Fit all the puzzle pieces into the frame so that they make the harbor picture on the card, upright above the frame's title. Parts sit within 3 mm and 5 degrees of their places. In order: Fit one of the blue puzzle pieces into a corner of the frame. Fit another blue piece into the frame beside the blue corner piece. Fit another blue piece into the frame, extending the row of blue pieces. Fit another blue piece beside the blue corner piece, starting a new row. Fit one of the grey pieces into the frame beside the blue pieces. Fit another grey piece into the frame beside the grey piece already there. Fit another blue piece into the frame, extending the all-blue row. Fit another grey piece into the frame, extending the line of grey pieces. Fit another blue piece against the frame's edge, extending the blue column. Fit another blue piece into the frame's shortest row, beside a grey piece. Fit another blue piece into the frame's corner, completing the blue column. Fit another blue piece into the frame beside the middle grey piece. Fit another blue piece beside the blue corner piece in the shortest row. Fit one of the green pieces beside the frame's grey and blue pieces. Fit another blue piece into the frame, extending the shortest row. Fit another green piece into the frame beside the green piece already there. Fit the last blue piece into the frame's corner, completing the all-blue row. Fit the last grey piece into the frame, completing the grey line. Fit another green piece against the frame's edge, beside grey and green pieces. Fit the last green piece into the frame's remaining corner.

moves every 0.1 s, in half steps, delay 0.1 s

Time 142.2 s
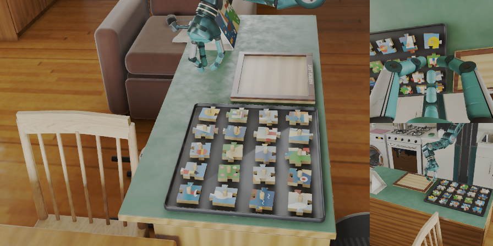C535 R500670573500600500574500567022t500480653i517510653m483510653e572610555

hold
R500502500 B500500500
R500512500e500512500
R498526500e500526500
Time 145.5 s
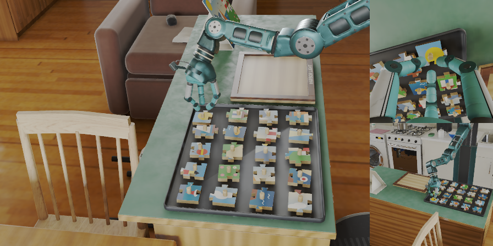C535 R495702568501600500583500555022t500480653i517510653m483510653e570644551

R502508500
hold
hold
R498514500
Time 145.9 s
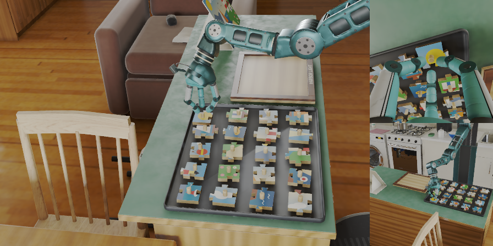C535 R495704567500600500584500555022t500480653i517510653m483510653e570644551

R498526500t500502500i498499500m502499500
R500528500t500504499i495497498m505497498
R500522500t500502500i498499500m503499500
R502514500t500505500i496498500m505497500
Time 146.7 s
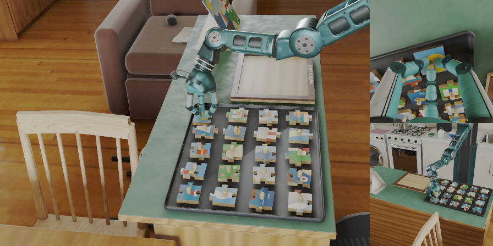C535 R495710567500600500584500555010t500487653i512507653m489506653e570644551

R500498500
R498486500
R500470502m506497497
R505456507
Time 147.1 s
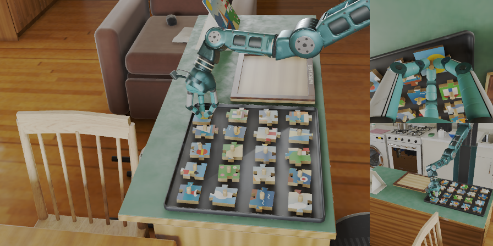C535 R495709567500600500584500555007t500488652i511506652m490506652e570644551

R514452516
R535464544502500502500
R559480572
R581494590
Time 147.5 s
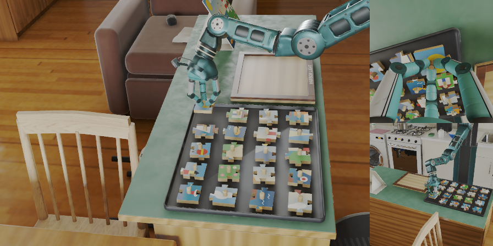C535 R498700572499600501584500555007t500488652i511506652m490506652e573646553

R588498593
R597502589500498498500t500506497i492495496m507496496
R598500583t500505498i494496497m506496497
R592500570500498498500t500505497i493496496
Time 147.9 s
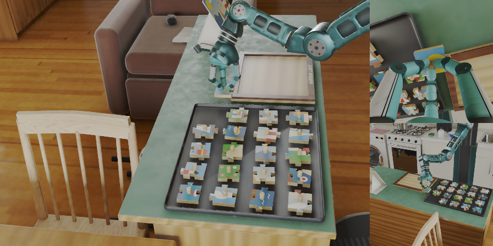C535 R517699591499600501583501555007t500488652i511506652m490506652e584652561

R580502555498498498500t500506497i492495496m507496496
R553510535t500507496i491494495m509495495
R527516519t500505498i494496497m506496497
R509520506
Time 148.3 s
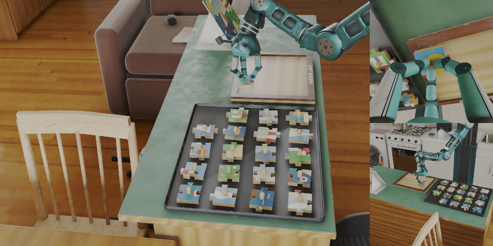C535 R533700603499600500583501556007t500488652i511506652m490506652e593655566

R502518502500500498500
R500510500
hold
hold
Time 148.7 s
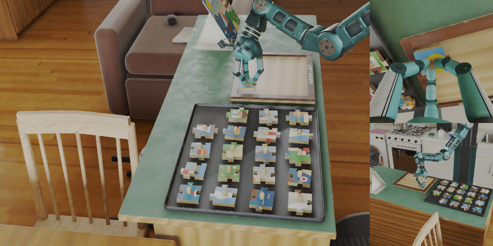C535 R535704604500600500583500556008t500488652i511506652m490506652e594655566

R498500498500498500500
R496502497500496500500
R496504497500496500500
R500508500
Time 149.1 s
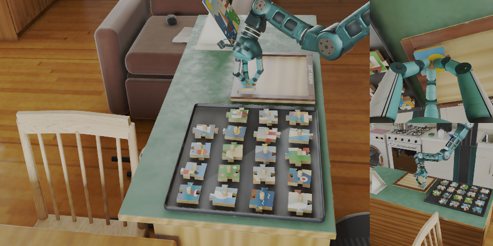C535 R534704604500600500582500558008t500488652i511506652m490506652e593655566

R500512500
R502512500
R500510500
R500512500
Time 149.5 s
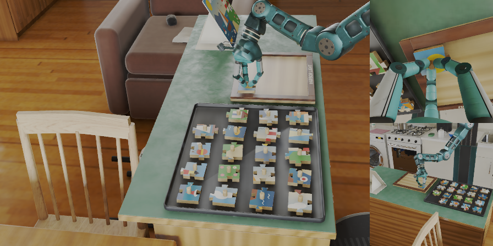C535 R534706604500600500581500558008t500488652i511506652m490506652e593655566

R498512500
R500510498
hold
hold
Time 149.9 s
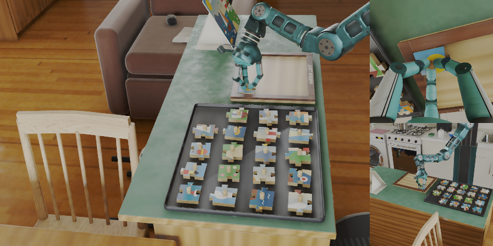C535 R534708604500600500581500558008t500488652i511506652m490506652e593655566

Ri495496497m505497498
Rt500502499i498498499m502499499
Rt500499500i501500500m499500500
hold
Rt500498500i502501500m498501500
Rt500498500i502501500m498501500
Rt500495500i504502500m495503500
Rm495503500
Ri503502500
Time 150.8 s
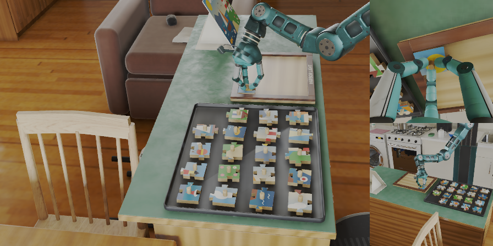C535 R534708604500600500581500558015t500484652i514508652m487507652e593655566

Rt500498500
hold
R498498500
hold
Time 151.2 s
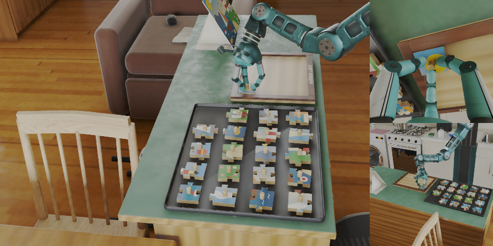C535 R534708604500600500581500558022t500480652i517510652m483510652e593655566

R500496500
R502494500
R500488500
R500482500
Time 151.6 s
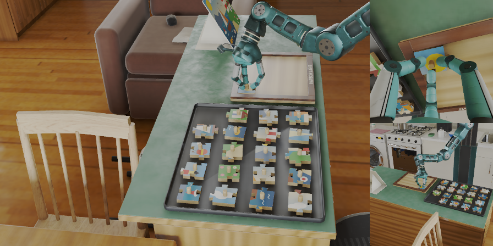C535 R534707604500600500581500558022t500480652i517510652m483510652e593655566

R495474495500498500500
R488468486
R467474456502494500500
R443486424502490500500
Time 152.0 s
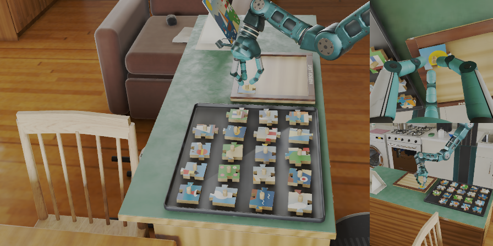C535 R532702602500600500581500559022t500480652i517510652m483510652e592655566

R430496395502488500500
R426500383502486500500
R433502376502486500500
R437500372502486500500
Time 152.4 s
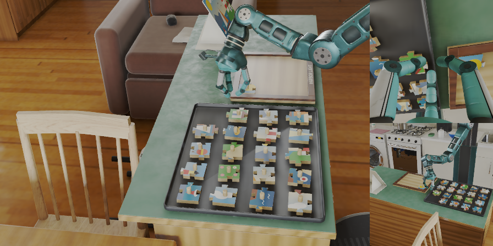C535 R518701579500600502575499567023t500480652i517510652m483510652e586656556

R446500370500486500500
R453500367500486502500
R461500364500486502500
R468500361498486502500
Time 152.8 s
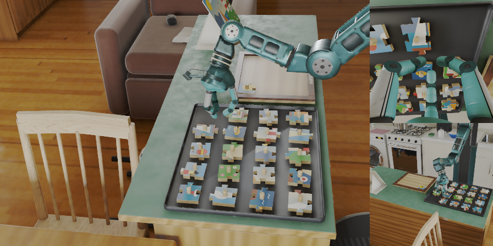C535 R507701551500600503567498574023t500480652i517510652m483510652e580657544

R476498360498486502500
R484498360498486500500
R492500359498484500500
R496500360498484500500
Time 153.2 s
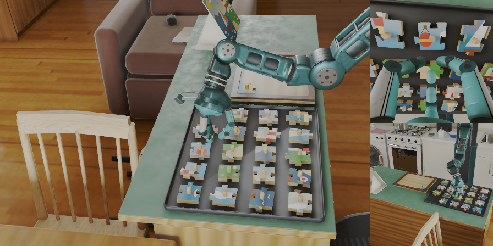C535 R502701521499600502559499581023t500480652i517510652m483510652e577657531

R504500359498486500500
R512498360498486500500
R519500371498486500500
R520500390498488500500
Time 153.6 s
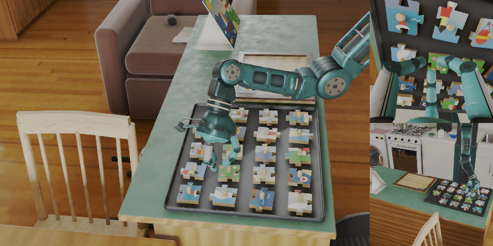C535 R503701491500600501550499587023t500480652i517510652m483510652e576656517

R516506424498492500500
R511512457
R505516483
R503516496498500500500
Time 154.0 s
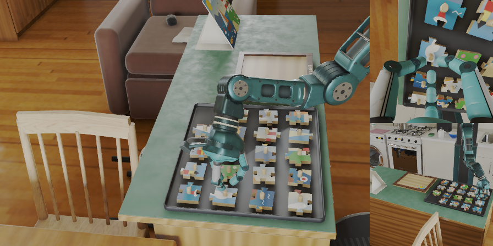C535 R506702477500600501546499589023t500480652i517510652m483510652e577655510

R500510500
hold
hold
hold
R500514502
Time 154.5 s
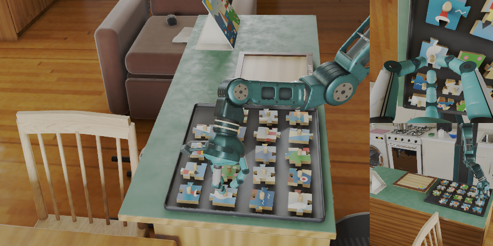C535 R507704477500600500546500589023t500480652i517510652m483510652e578656509

R499526504t500502500i498499500m502499500
R499530504t500502499i497498499m503498499
R500524502t500506498i493496497m507496497
R500514500t500504500i497498500m503498500
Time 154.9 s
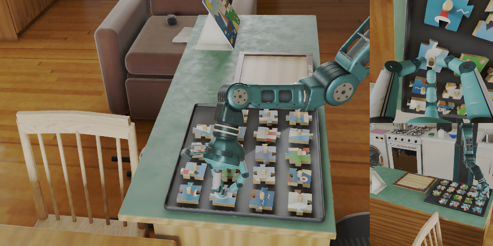C535 R506708477500600500546500589020t500481652i516509652m485509652e578656510

Ri498499501m502499501
Rt500502502i499499502m501499502
Rt500503501i497498501m502499501
Rt500503499i496498498m504498498
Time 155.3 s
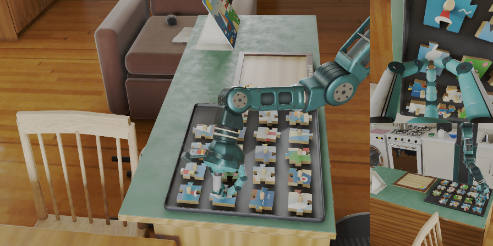C535 R506710477500600500546500589012t500486652i512507652m488507652e578656510

Rt500506496i492495495m508495495
Rt500508495i489494493m511494493
R500498500
R500486500t500506498i492495496m508496496
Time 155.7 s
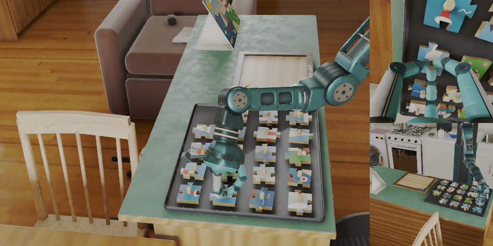C535 R506710477500600500546500589007t500488652i511506652m490506651e578656510

R500470502t500504498i494496496m506497497
R497454508500502500500i494496497
R492450523500506500500
R484462560500518500500t500505498
